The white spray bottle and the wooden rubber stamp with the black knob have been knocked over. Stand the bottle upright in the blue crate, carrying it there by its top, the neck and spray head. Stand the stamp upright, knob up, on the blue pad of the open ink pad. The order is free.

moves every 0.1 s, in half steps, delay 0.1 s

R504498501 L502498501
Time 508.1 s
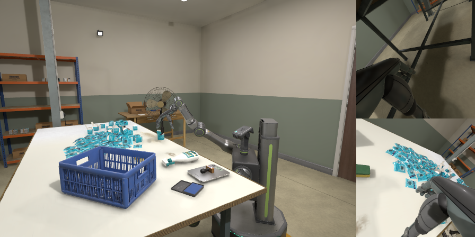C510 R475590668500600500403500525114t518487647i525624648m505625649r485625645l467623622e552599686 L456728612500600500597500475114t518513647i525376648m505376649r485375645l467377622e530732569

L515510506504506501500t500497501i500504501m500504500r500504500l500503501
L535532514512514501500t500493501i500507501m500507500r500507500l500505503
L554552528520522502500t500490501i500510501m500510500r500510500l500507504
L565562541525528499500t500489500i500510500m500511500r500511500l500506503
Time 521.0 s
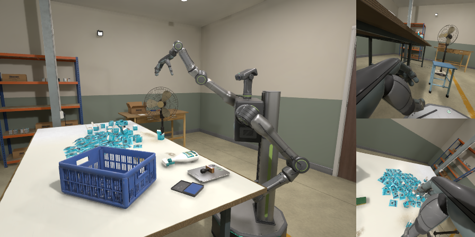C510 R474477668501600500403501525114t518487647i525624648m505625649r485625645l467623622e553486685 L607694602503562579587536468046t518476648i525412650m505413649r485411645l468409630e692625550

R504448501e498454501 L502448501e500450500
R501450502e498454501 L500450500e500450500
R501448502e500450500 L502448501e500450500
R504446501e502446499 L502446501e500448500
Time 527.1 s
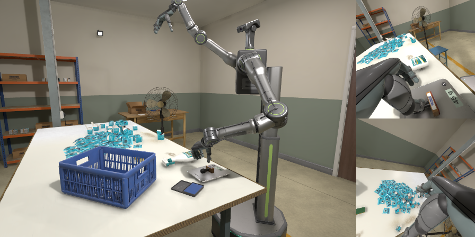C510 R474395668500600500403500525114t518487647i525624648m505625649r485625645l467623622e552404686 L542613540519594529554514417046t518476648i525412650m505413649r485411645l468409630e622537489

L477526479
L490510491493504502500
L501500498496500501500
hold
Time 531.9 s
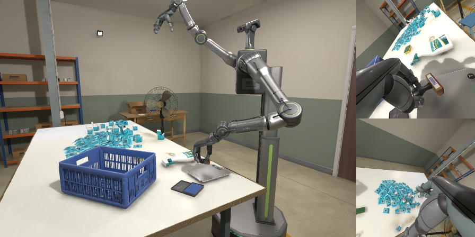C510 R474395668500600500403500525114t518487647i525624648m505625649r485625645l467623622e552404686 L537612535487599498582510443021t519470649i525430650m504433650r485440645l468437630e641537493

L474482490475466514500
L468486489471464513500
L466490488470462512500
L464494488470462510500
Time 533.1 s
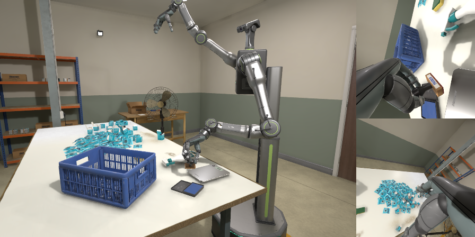C510 R474395668500600500403500525114t518487647i525624648m505625649r485625645l467623622e552404686 L521609523494582443600508500021t519470649i525430650m504433650r485440645l468437630e633564527

L484504468469462493500
L487504465469462491500
L491504464470462489500
L496504462470462487500
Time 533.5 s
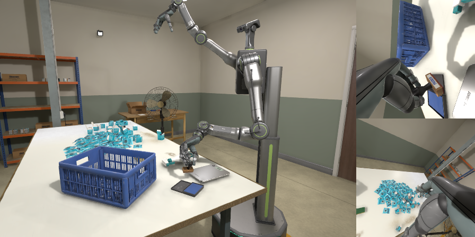C510 R474395668500600500403500525114t518487647i525624648m505625649r485625645l467623622e552404686 L518609516511570430597506522021t519470649i525430650m504433650r485440645l468437630e622569537

L498504462471462486500
L503504461473464484500
L503504461474464482500
L505506460474462480500
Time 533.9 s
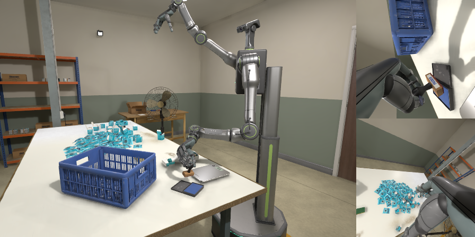C510 R474395668500600500403500525114t518487647i525624648m505625649r485625645l467623622e552404686 L519610509533557424591504542021t519470649i525430650m504433650r485440645l468437630e610570541

L505508460474462480500
L505510462477464479500
L505512462479466479500
L506516464483468481500
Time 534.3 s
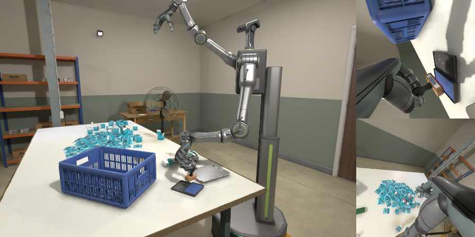C510 R474395668500600500403500525114t518487647i525624648m505625649r485625645l467623622e552404686 L520611502555541427580501560021t519470649i525430650m504433650r485440645l468437630e596569542

L508520465486472484500
L508526473491482489500
L506534479495490495500
L505532489
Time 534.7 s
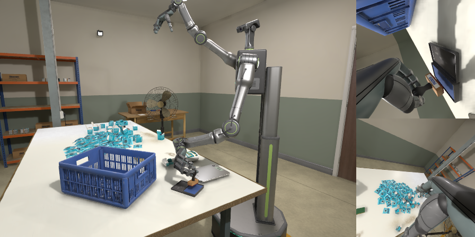C510 R474395668500600500403500525114t518487647i525624648m505625649r485625645l467623622e552404686 L521615496569529433570500572021t519470649i525430650m504433650r485440645l468437630e583566543

hold
hold
L503500503t500481495m501508496
Lt500484496i500511496m501507496
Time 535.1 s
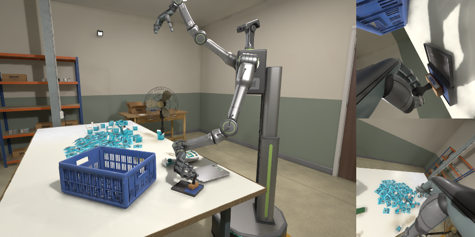C510 R474395668500600500403500525114t518487647i525624648m505625649r485625645l467623622e552404686 L522618495569529434569500572021t519470649i525430650m504433650r485440645l468437630e580565544

hold
L504502501t501481495i499512496m500508496
L504504499t501478495i499512496
L503508497t502477494i499513495
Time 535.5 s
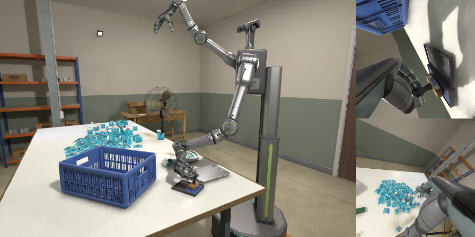C510 R474395668500600500403500525114t518487647i525624648m505625649r485625645l467623622e552404686 L522619495569529434569500572021t517471648i525431650m504433650r485440645l468437630e580565544

L505512497m501509496
L505514497t505478495
L504496501i499512496
L504492499
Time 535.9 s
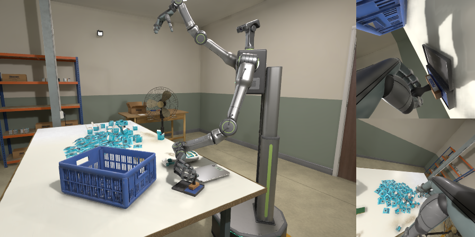C510 R475395669500600500403500525114t518487647i525624648m505625649r485625645l467623622e552404686 L522620495569529434569500572020t514470648i525432649m504432650r485440645l468437630e579565544

Lt509478495m501511495
hold
L502496501
hold
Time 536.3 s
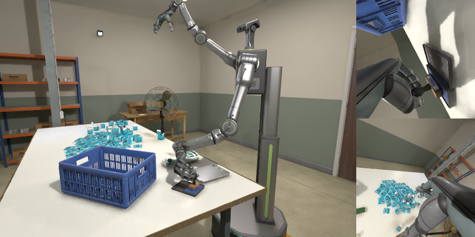C510 R474395668500600500403500525114t518487647i525624648m505625649r485625645l467623622e552404686 L522620494569529434569499572020t516470648i526432649m504432650r485440645l468437630e580565543

hold
hold
L502498499t506482496i499510496m501508496
Lt502493499i499504499m500503499
